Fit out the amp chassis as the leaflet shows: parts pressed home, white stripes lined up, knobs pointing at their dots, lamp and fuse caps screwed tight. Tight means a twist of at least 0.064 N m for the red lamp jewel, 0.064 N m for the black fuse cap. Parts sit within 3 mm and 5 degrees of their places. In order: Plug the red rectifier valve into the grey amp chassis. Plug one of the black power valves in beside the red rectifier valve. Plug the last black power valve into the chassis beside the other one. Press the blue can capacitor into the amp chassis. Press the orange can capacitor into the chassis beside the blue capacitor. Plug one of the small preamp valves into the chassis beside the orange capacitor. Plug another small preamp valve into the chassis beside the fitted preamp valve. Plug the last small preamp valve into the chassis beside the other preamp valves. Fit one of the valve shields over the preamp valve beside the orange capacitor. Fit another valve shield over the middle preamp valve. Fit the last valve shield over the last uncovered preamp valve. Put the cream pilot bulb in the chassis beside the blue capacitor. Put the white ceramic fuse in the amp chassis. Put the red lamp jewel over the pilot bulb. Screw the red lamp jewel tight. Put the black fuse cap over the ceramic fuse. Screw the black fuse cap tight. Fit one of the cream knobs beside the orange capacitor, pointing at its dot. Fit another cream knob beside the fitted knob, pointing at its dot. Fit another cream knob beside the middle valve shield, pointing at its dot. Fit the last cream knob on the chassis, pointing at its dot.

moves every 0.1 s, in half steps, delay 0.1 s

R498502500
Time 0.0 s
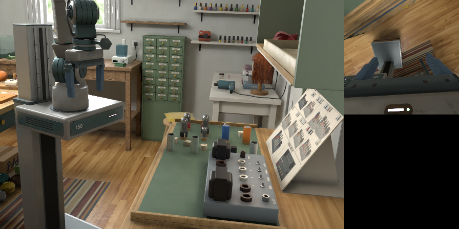C517 R440564509500600501449500414110e400470581

R498500502
R500496504
R506492510498498500500
R512486516496498502500
R519480524496498502500e518496522
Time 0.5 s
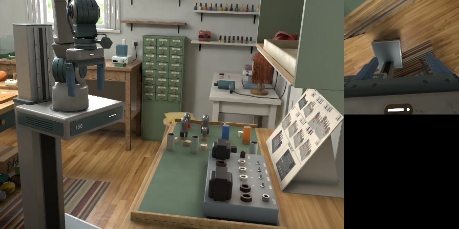C517 R441563510499600500449500414110e401469583

R521472530496498502500e521494530
R527466537494496502500e519492538
R529460543494496502500e513492544
R531454549494496500500
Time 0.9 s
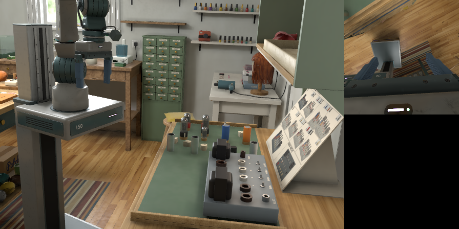C517 R446557517497600496451495413110e405467593

R531450553492496498500
R529446557492494494500
R527444563492494492500e481498558
R524444567494494490500e469500553
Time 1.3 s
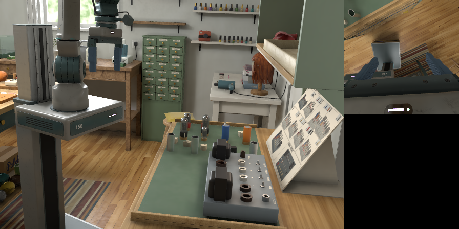C517 R453546528500600490454491412110e403466607

R522442570496494488500e459502549
R515444566498492486500e457504547
R509452558500492486500e455504539
R505458552502492486500e449506533
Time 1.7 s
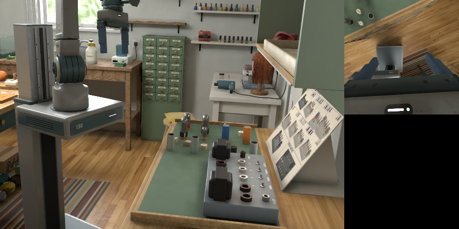C517 R458534543509599486458491410110e394467617

R501464542504494486500e447508529
R499468540504494486500e447510525
R497472540502494488500e450510519
R497478534502494490500e458510513
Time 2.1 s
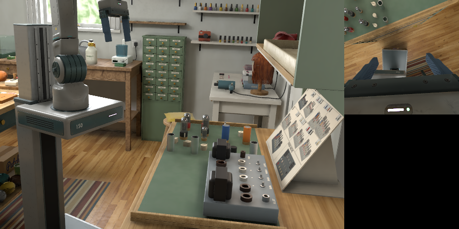C517 R459526552519598488461496408110e384469622

R494484522504496492500e468508509
R496492510504498494500e480506506
R498498504e488502504
R498500502
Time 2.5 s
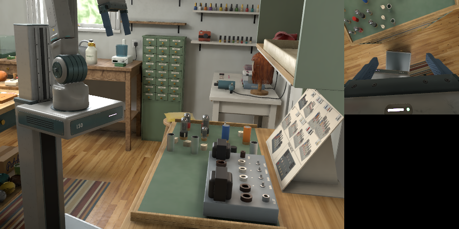C517 R458523557524597490463500407110e379470622

hold
hold
hold
hold
